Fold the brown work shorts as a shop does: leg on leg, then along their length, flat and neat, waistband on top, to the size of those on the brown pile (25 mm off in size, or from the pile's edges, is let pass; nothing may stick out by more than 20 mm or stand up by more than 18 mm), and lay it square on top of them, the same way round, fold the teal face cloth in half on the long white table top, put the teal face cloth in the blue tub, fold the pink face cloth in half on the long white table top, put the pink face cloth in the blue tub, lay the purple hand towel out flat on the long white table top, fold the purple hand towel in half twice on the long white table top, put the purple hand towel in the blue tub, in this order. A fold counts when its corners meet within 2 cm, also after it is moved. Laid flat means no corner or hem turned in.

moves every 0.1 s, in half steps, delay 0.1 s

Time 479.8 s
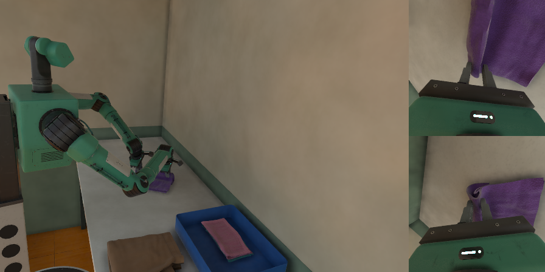C519 R464707655508590543484544412026e437664541 L417707665508590543484544411026e346610684

R499496498
R498494496500500500515 L498494496498500501514
R499486494500500500500 L498488496
R498478492496500502500 L499478494498500501500
R499468489494500501500 L498468490495502503500
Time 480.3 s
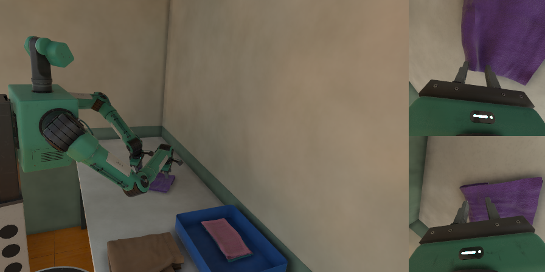C519 R464705655508590542484543411041e438663541 L417705665508590542484543411040e345608684

R498464486494498501512 L497464484492502502512
R497470479490500502500 L496472478489500501500
R497484470487500502500 L495484471487498502500
R495496462484500503500 L495496462486500504500e507500497
R496504453482500504500 L496502453484500503500e507506497
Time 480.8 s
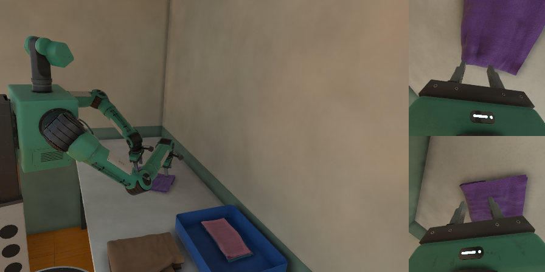C519 R464699649506594534483534408053e440661540 L416699659506594533483534407052e344606685

R494504450482500504500 L496506449482500504500e505508497
R492508451482500504500 L492508451482500504500
R495512456486500502500e516494486 L494510454484500503500
R495516461489500501500e522490481 L494516459487500502500
R496522464490500502500e516496483 L496522464492500502500
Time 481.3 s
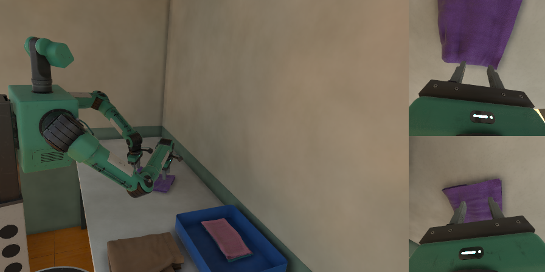C519 R462702637503598519482519403053e444661535 L415702647503598518482518403052e345609685

R497528466490500502500 L497528466492500502500
R497532470492500502500 L497532470492500502500
R497532475494500501500 L497532475494500501500
R496528482494500501500 L496528482494500501500
R498518487 L498518487
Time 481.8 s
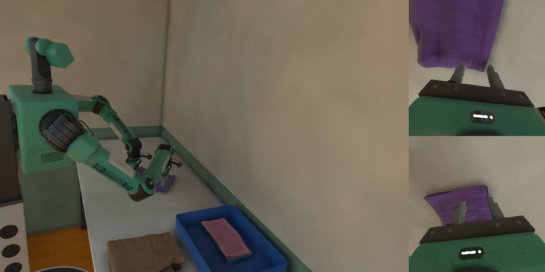C519 R462710630502599511482511402053e444663532 L415710639502599511482511402052e347616682

R499508494 L499508494
L498502496
hold
hold
R497500499 L500500500
R499504498 L500504500
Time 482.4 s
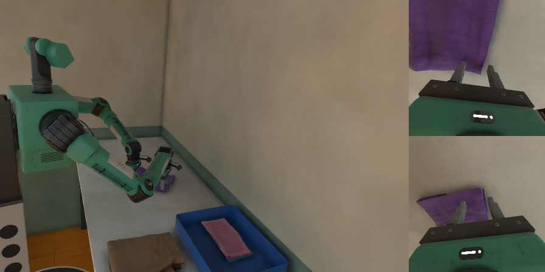C519 R462712629502599510482510402053e444664531 L414712638502599510482510402052e347617682

R499510498 L500508500
R499512498 L500512500
R497514499 L499514498
R497514499 L499512498
R497510499500498500500 L498510501
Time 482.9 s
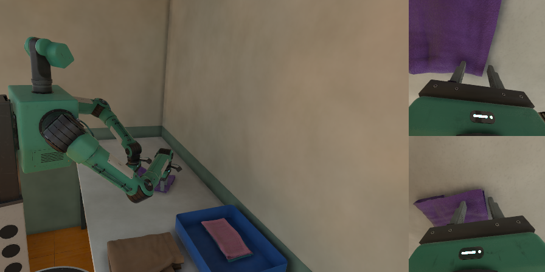C519 R461716629502599510482510402053e443665532 L415716639502599510482510402052e347619681

R499506498 L498506501
L499502498
hold
hold
hold
